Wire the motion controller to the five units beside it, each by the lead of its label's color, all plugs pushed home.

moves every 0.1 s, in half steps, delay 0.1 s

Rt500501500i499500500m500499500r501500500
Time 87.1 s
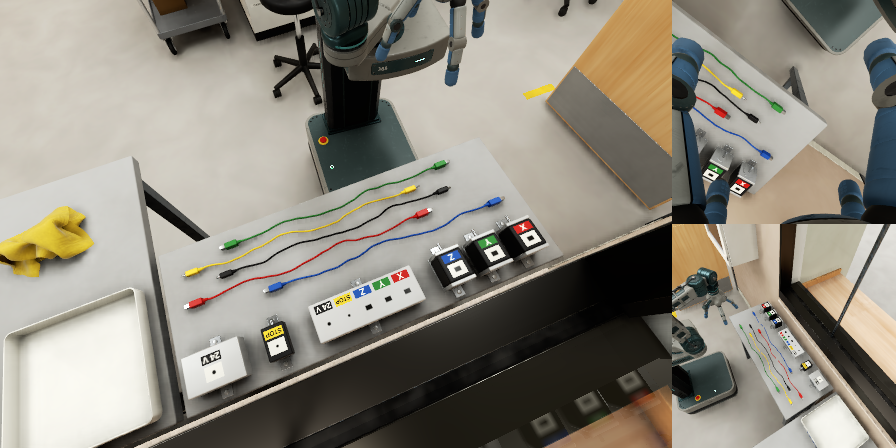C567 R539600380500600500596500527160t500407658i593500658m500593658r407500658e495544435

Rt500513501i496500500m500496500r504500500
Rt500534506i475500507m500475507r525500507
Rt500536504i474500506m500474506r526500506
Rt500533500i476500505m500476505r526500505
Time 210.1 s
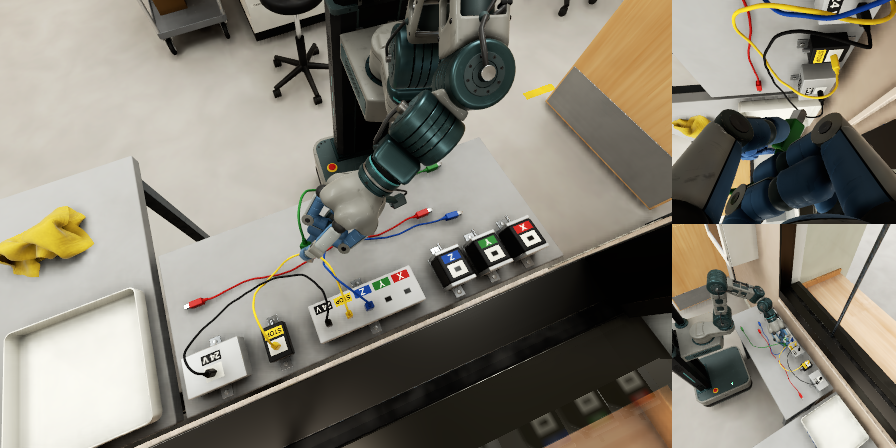C567 R489626291438570465491450414007t500493657i483500622m500520659r523500593e538543371

R584502472543444526500
R590510472538448525500
R590522474532456523500
R588536476524466518500
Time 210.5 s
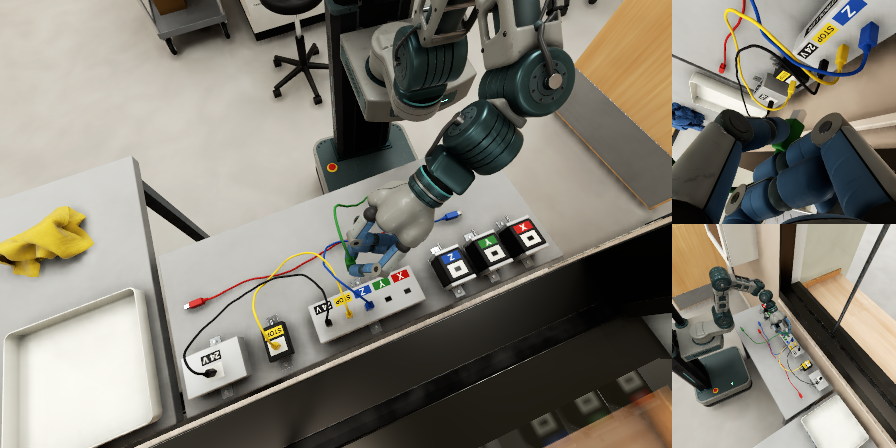C567 R507628285439569462532478408007t500493657i483500622m500520659r523500593e546545366

R582552476519476512500
R562564480513484509500
R541572484507490505500
R519574486502494502500
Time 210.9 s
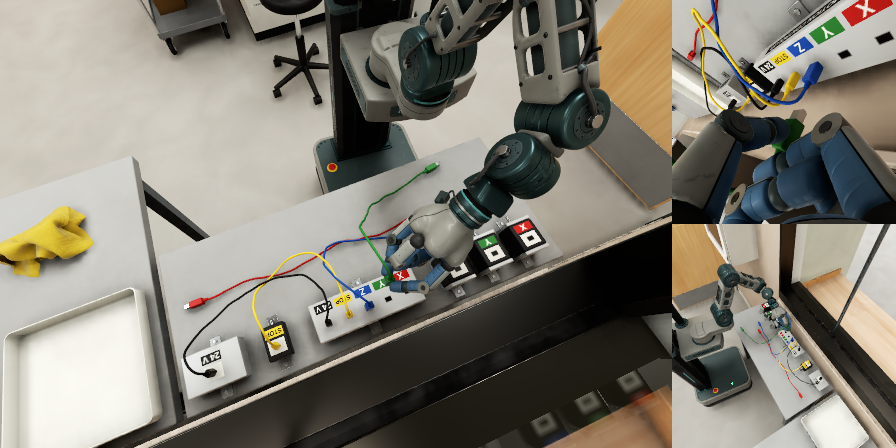C567 R520641281439569461546490412007t500493657i483500622m500520659r523500593e555549355

R505570487
R499556490
R499542492
R501526494
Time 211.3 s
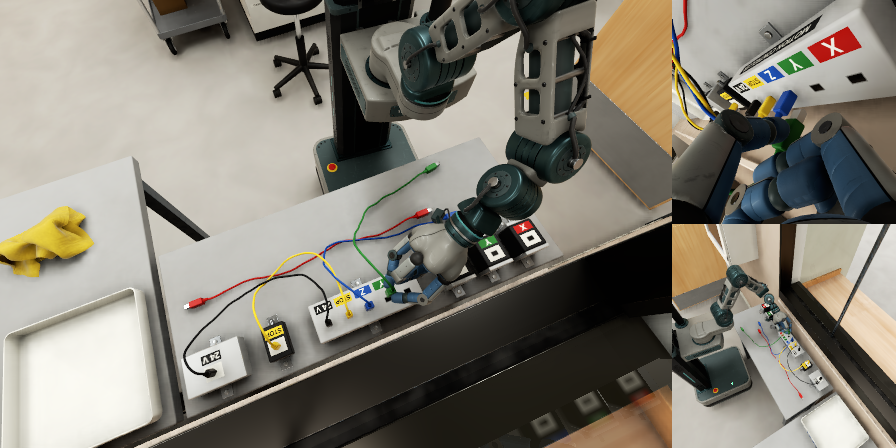C567 R521652279439569460546490412007t500493657i483500622m500520659r523500593e558554348

R502516498
hold
R500500500
hold
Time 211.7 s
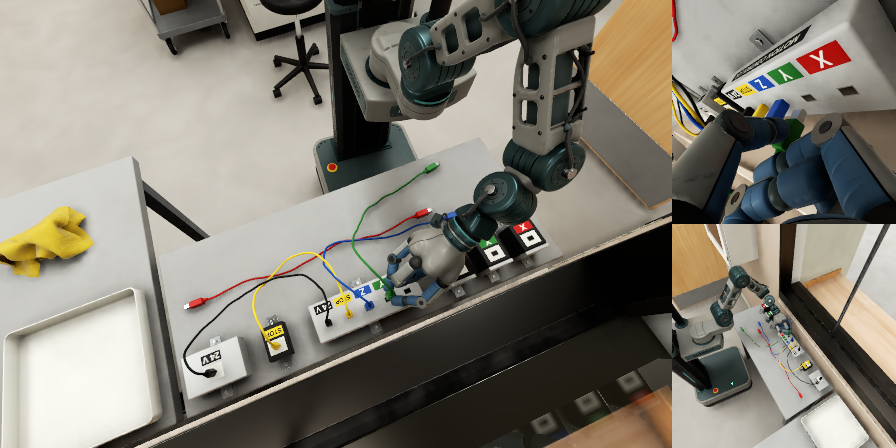C567 R522655278439569460547490412007t500493657i483500622m500520659r523500593e559556345

hold
R500506500
R500512500502500500500
R500514498
R500512498
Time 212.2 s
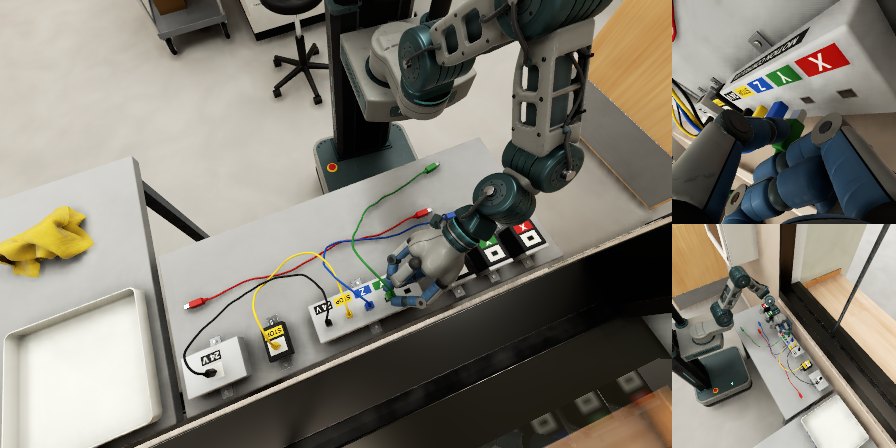C567 R521657278439569461547491412007t500493657i483500622m500520659r523500593e559557344

R502508500
R502506500
R500508500
R500510500
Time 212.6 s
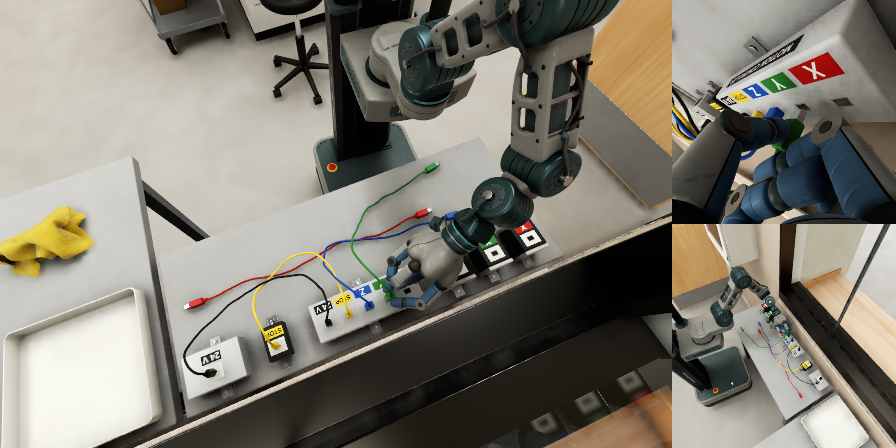C567 R522658278439569461547491412007t500493657i483500622m500520659r523500593e560558343

R500508500
hold
hold
hold
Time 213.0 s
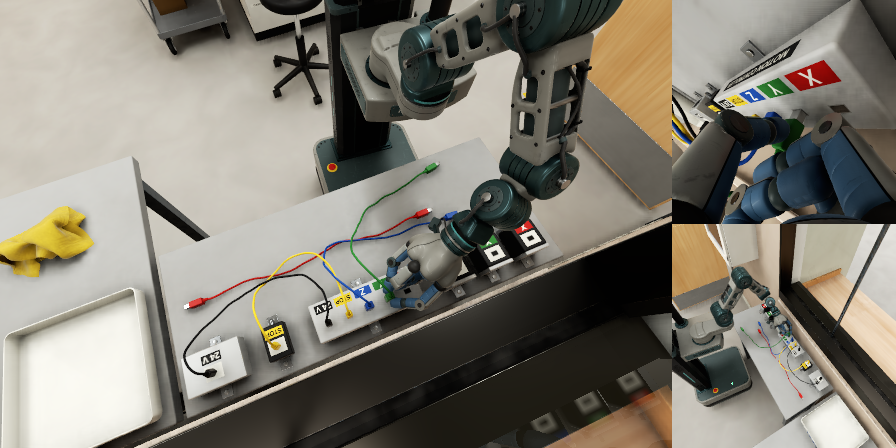C567 R522660278439569461546491412007t500493657i483500622m500520659r523500593e560559342

hold
R498506500
R498510500
R498512500
R498514500
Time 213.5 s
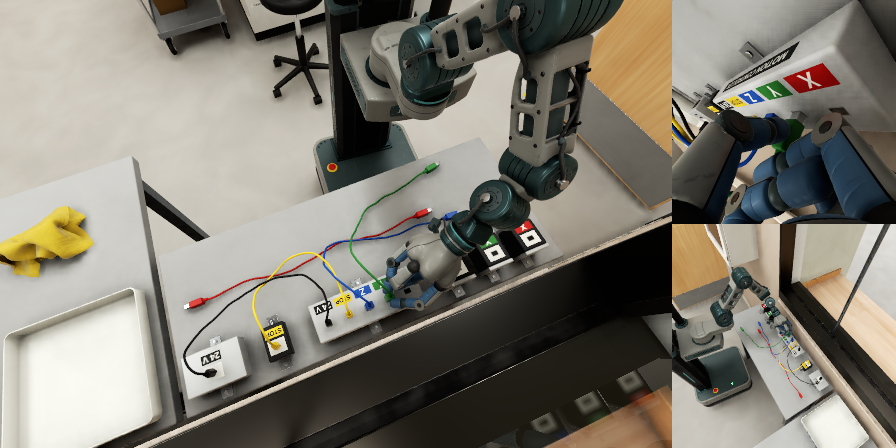C567 R522661278439569460547490412007t500493657i483500622m500520659r523500593e560559341

R496516498
R496516498
R494520499
R494522501
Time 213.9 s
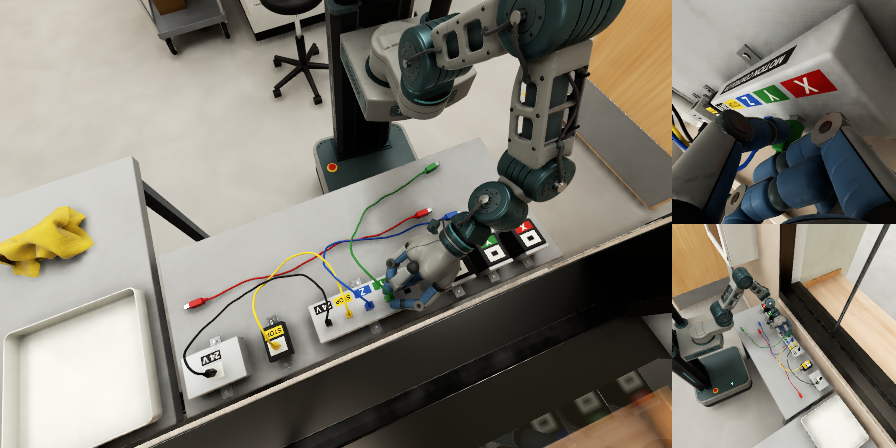C567 R521662278439569460547490412007t500494656i483500622m500521659r523500593e561560341

R494524499
R496526498
R496518496
hold
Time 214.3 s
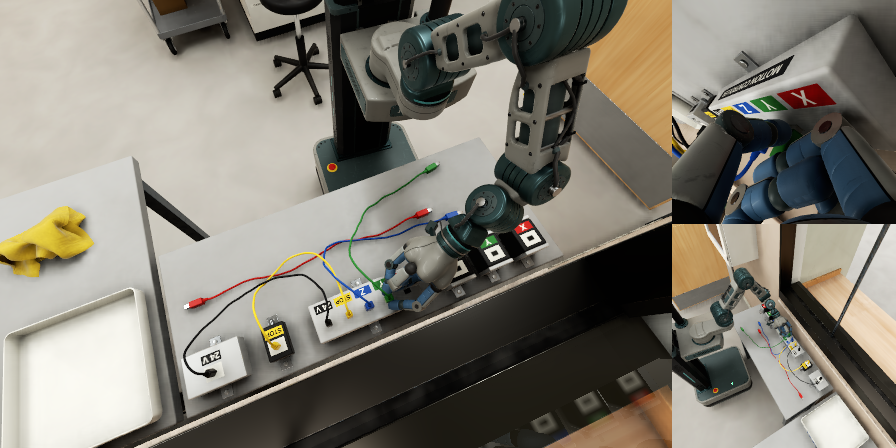C567 R521664278439569460547490412007t500496655i483500622m500522659r523500593e561561339

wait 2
R498510498
R498506498
R498504500
R500502500
hold
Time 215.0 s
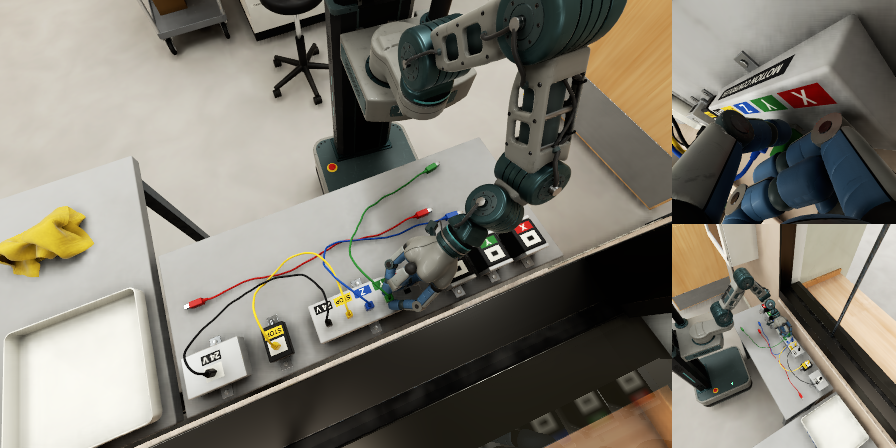C567 R521664278439569460547490412007t500496655i483500622m500522659r523500593e561561340

hold
hold
Rt500488499m500508499
hold
Rt500488498m500508499
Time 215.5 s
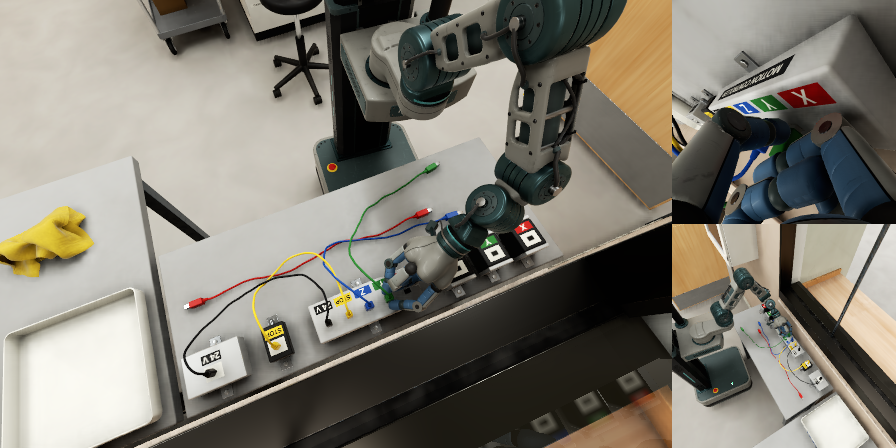C567 R521664278440569461547491412013t500491654i483500622m500523658r523500593e561561340

Rt500482502m500503499
Rt500488503m500498499
Rt500493503m500496499
Rt500498504m500496500
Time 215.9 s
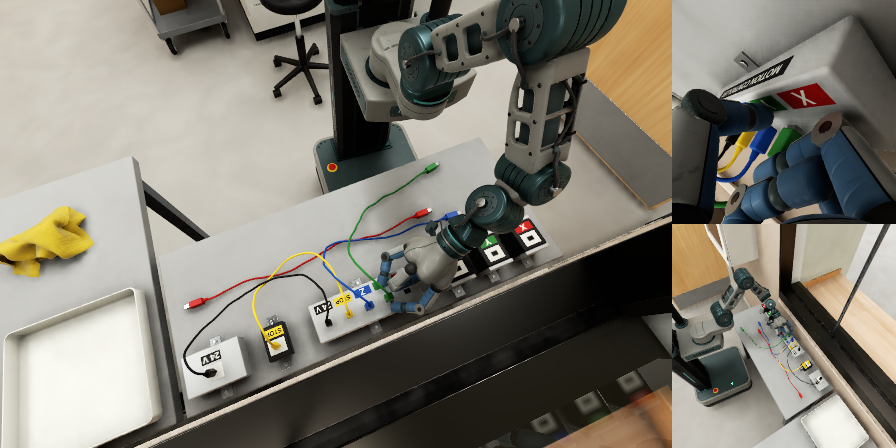C567 R521664278439569461547491412033t500474656i483500622m500527657r523500593e561561340

Rt500498505
Rt500497505
Rt500496503
Rt500494501
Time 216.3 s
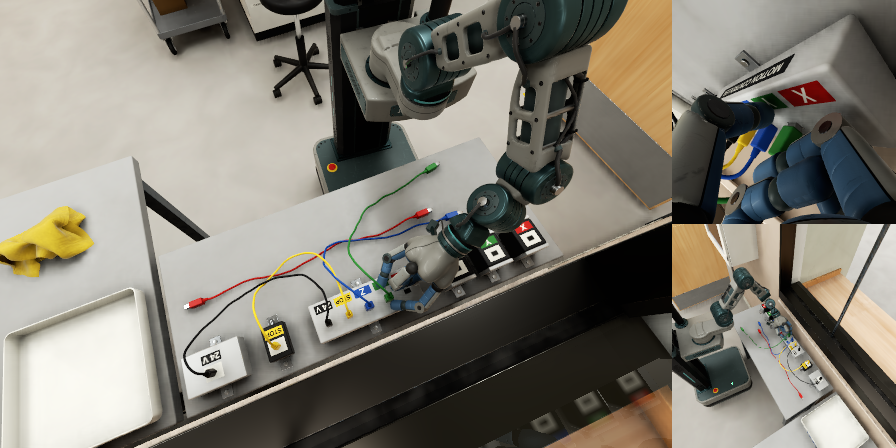C567 R521663278439569461547491412030t500475660i483500622m500525658r523500593e561561340

Rt500493499
R498506498t500493497
R501504492504502500500t500493496
R507502485506506499500t500496497
